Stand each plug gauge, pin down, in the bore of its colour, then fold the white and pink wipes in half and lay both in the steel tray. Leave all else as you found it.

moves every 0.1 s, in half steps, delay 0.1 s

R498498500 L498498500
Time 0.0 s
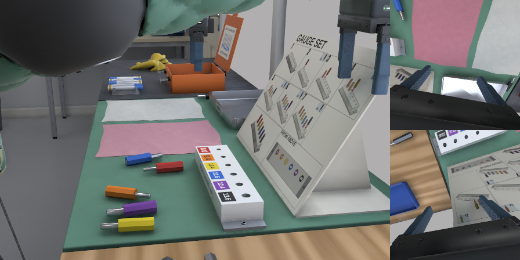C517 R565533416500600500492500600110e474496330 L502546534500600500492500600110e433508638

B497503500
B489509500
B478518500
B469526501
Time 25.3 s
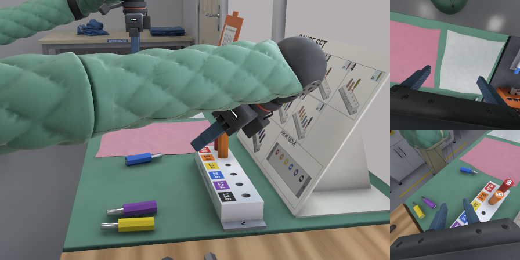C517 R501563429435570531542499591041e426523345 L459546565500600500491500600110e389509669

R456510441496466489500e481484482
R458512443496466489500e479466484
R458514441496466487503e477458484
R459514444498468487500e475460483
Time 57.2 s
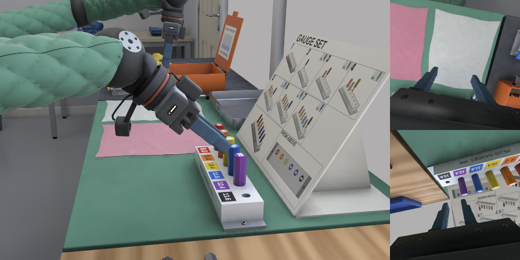C517 R511555411571570510486500599029e383520314 L482555586482598494492505600069e394516666

R475478412495500536500e481488492 L570528564495502515500
R474480410495500538507e487486496 L571528566495500515487
R474478410493500537500 L569530566495500515500
R474480410493500537506 L570530564497500514496e555510453
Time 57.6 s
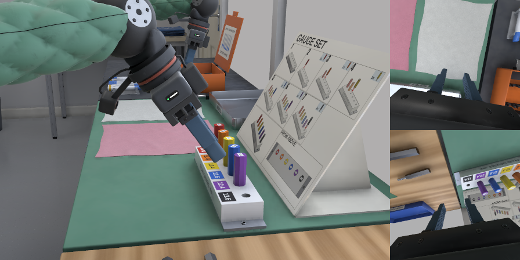C517 R506552391550586507486500599046e377518312 L498561599470595490492508599036e402520661

R475480412495500536500 L568530561497500514500e561492444
R474480410495500536500 L566530561497500514500e560496440
R474482410494500535500 L555528553498500512500e562504438
R475482416494500535500 L543524542499500508500e555500443
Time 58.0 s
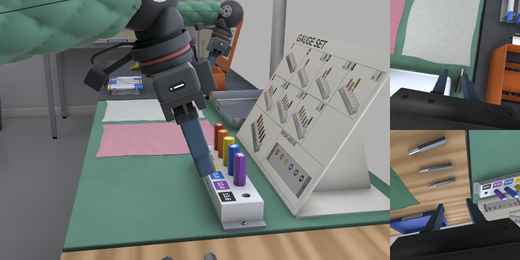C517 R501548372525597505486499599052e376517312 L513568612459590487491510599032e413519651

R478482423494500533500 L529518530499500506500e539496452
R481484438495500526503 L513510517
R484488456495502517500 L502502509
R489492474496502511500 L499498504
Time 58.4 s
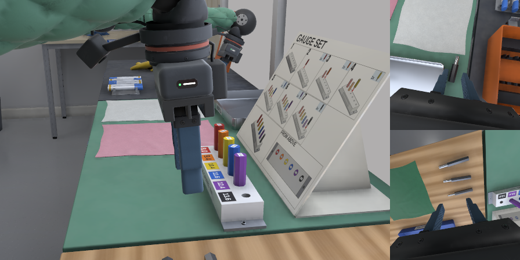C517 R497546356504600502486499599052e378515313 L518572618456589486490510599032e417517646

R494494489
hold
hold
hold
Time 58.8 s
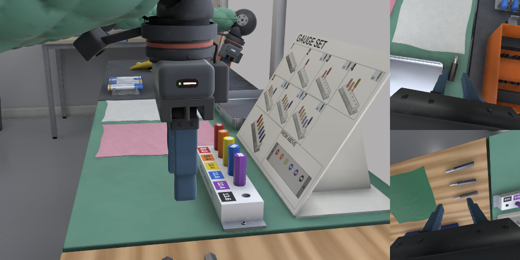C517 R496545354500600500486500599055e378515313 L519572618456589487490510599032e417517646

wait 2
L495496503
hold
L496496501
hold
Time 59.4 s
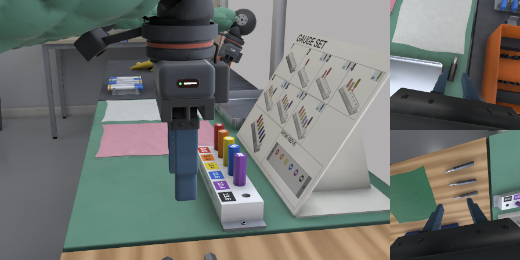C517 R496545354500600500486500599055e378515313 L518572618456589487490510599032e416517646

hold
L496506501
L492518499
L489534496498502500500
L487544496
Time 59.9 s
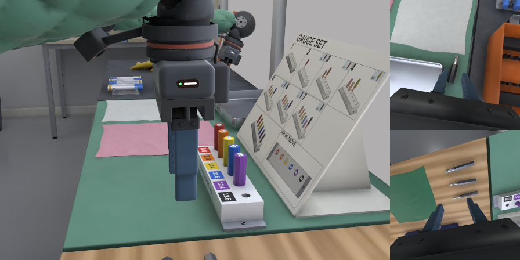C517 R496545354500600500486500599055e378515313 L517576617456589486491511599032e416519648

L484546497
L486536497
L490524498e512516490
L494512499500500502500e513508484
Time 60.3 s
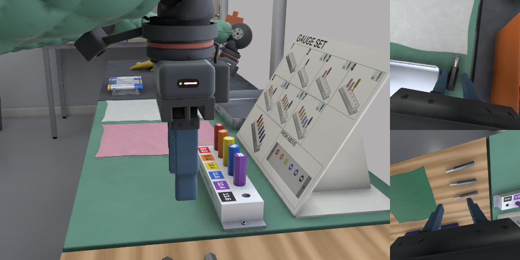C517 R496545354500600500486500599055e378515313 L515585616456589486491511599032e415523650

L496504499
L498500500500500500500
hold
L498498502500500500468
hold
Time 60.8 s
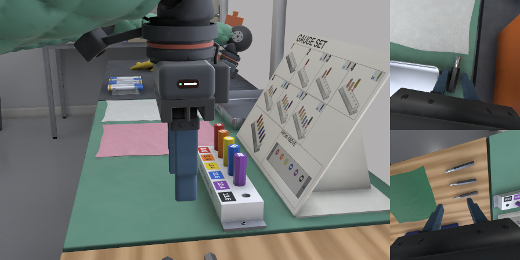C517 R496545354500600500486500599055e378515313 L515585616455588486491511599032e415523649

hold
hold
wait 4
L500490502
L502482502
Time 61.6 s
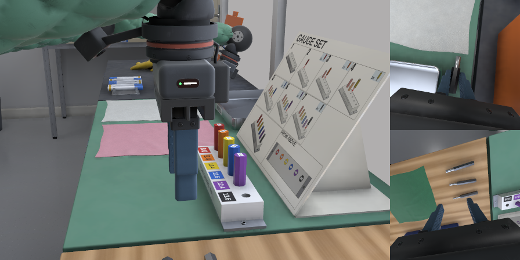C517 R496545354500600500486500599055e378515313 L515585616455588486491511599021e415523649

L506468503
L508456499500500498500
L511446486501500494500
L508442469499500492500e516476479
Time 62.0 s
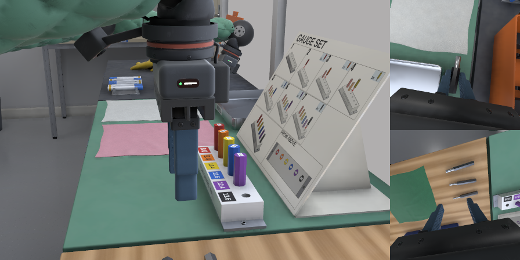C517 R497545354500600500486500599055e378515313 L517578616456589487491511599021e416520648

L506442446500500488500
L503444425501500482500
L500448411502502480500
L499452404502502478500e511478482
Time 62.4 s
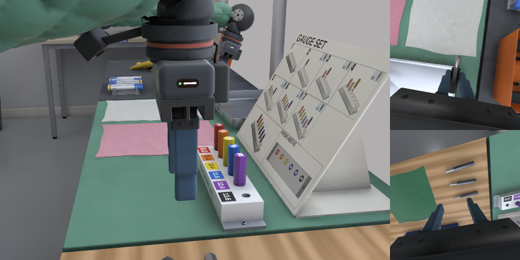C517 R496545353500600500486500599055e378515313 L518567602466593488493510599021e415513647

L500454400502500478500e512474478
L500454398500500478500e515472474
L500458398500500478500
L501460396500500476500
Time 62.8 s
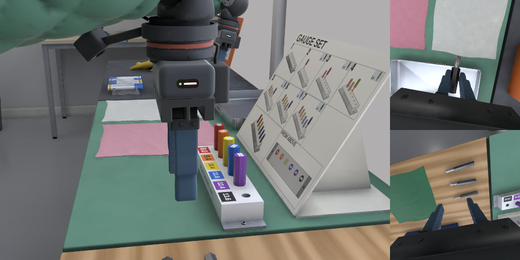C517 R496545354500600500486500599055e378515313 L519557580481598490495510599021e416506644

L500464398502500476500
L500464398502502476500e526478460
L499468396502502478500e526476456
L499470394500500476500e529478454
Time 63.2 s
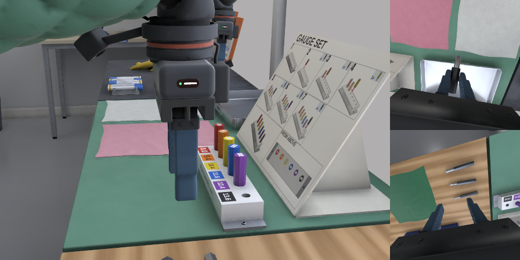C517 R497545354500600500486500599055e378515313 L519550558499600492497508600021e419501638

L501472396500500476500e531482451
L499474392500500476500e532480445
L499478394502500476500e533482441
L499478392502500476500e534482437
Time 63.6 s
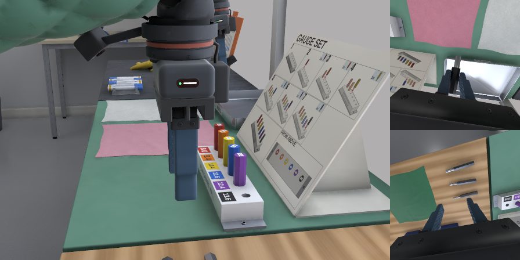C517 R496545354500600500486500599055e378515313 L520545534516598493498507600021e424495629

L499480392502500476500e533480433
L499484392501500474500e533484429
L499486394501500474500e534486427
L499486394500500476500e535488421
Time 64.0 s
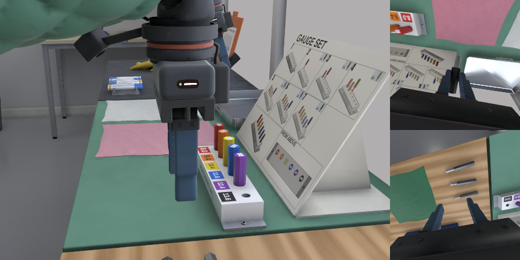C517 R496545353500600500486500599055e379515313 L520542510534594495499505600021e429490616

L500488390502500476500e534486413
R498496502 L500492390503500474500e533488408
L499492392501500474500e529488408
L497494392501500474500e528492401
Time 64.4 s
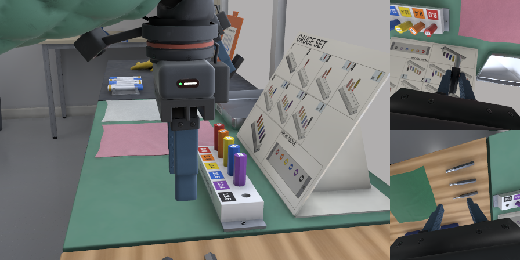C517 R497545353500600500486500599055e379515313 L521541486551586497500504600021e435485599

L497498392502500476500e527496397
L499502394500500476500e525500395
L499504394500500476500e524504393
L497508394500498476500e521510388
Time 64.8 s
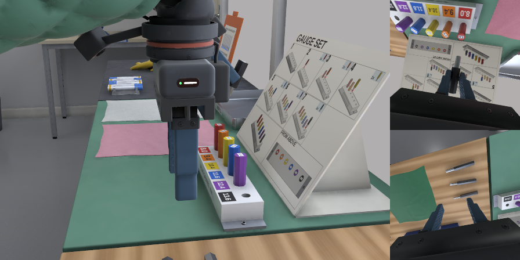C517 R497545353500600500486500599055e379515313 L521541463565576498500502600021e439482578

L497510392501498474500e518514381
L497514396503500474500e515522383
L496516398502500476500e511524382
L496520400500500476500e508528381
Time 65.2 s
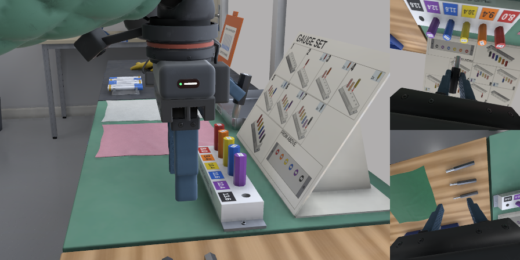C517 R497545353500600500486500599055e379515313 L521545439578563500500500600021e441483555

L498524400500500476500e504536379
L498530412500498480500e502542389
L497540430501500484500e503548405
L497548451500500488500e504550425
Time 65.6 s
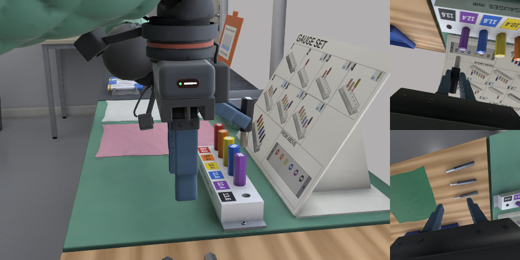C517 R497545353500600500486500599055e379515313 L522551418587550501499500600021e441489534

L496554475499500492500e507554448
L498548491e508548467
L498538500e506536479
L498524502e505530483
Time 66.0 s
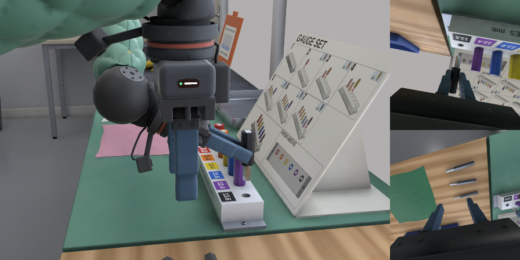C517 R497545354500600500486500599055e379515313 L522563413589545501499500600021e442495528

hold
hold
hold
hold
hold
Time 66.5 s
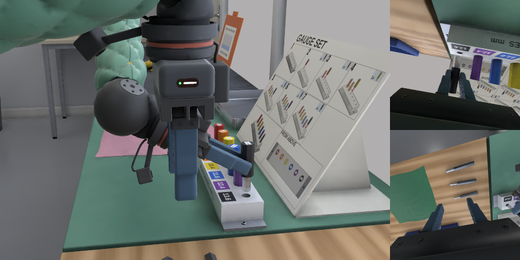C517 R497545353500600500486500599055e379515313 L522565413589545501499500600021e442496528

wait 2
L495500503
L493502503
L493504503
L495506503
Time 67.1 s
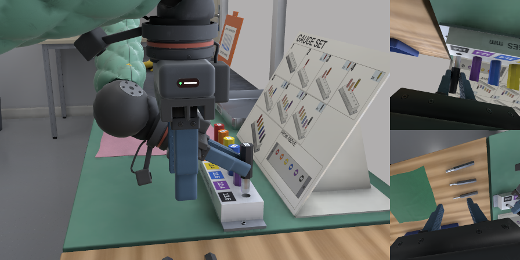C517 R497545353500600500486500599055e379515313 L521566413589545501499500600021e442497528

L498506502
L498506502
L498506502
L498496502500500500500
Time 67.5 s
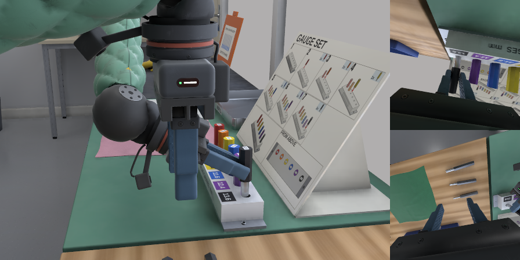C517 R496545354500600500486500599055e379515313 L521567413590544501499500600021e443498528

hold
hold
hold
hold
hold
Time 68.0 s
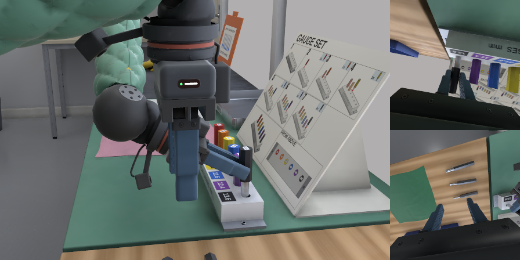C517 R497545354500600500486500599055e379515313 L521567413589545501499500600021e443498528

hold
L497492504
L497488504
L498484502
L498484502
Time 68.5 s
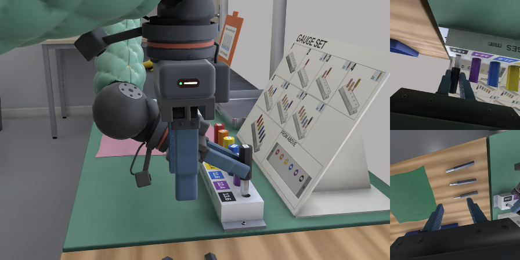C517 R497545354500600500486500599055e379515313 L521566413589545501499500600021e443497529

hold
hold
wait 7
L498494502
hold
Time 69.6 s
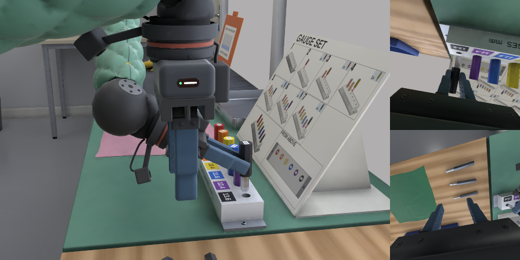C517 R497545353500600500486500599055e379515313 L521565413589545501499500600021e443497529

hold
hold
L500496502500500498500
L502496502501500494500
L500496502499500492500
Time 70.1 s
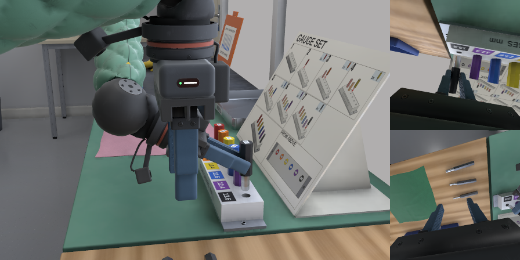C517 R497545354500600500486500599055e379515313 L521565413590544501499500600021e443497529

L500498502499500492500
hold
hold
L498496502500500498500
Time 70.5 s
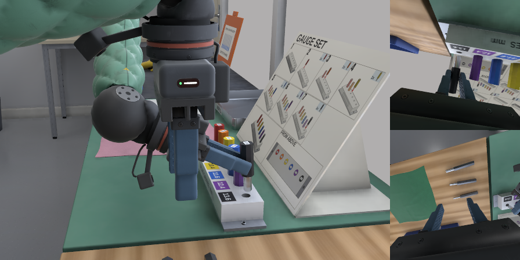C517 R497545353500600500486500599055e379515313 L522565413591540501499500600021e443497528

hold
hold
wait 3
L500500500
L500504500498502500500
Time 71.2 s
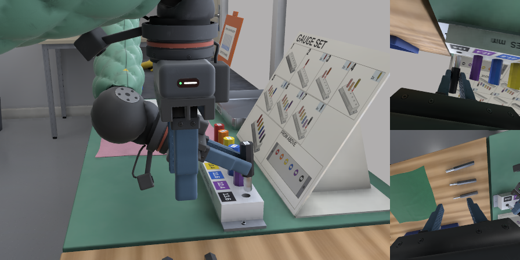C517 R497545353500600500486500599055e379515313 L522565413592540501499500600021e443497528

L500506502
L499506504e501514486
L498506502
L498506502
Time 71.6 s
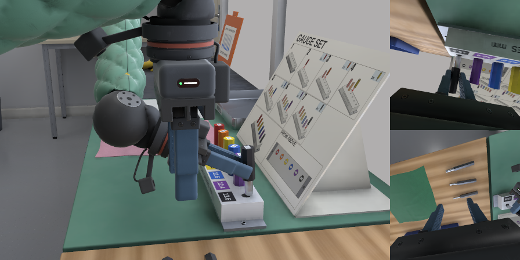C517 R497545354500600500486500599055e379515313 L522567413592540500500500600021e443498528

L498508502
L498496502500500500500
hold
hold
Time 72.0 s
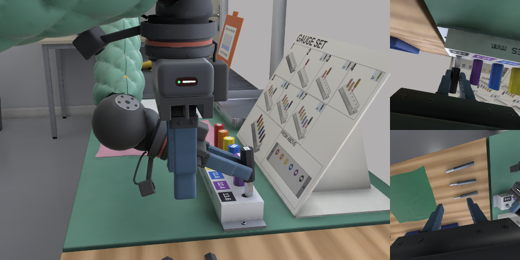C517 R496545353500600500486500599055e379515313 L522567413592539500500500600021e443498527

hold
hold
hold
hold
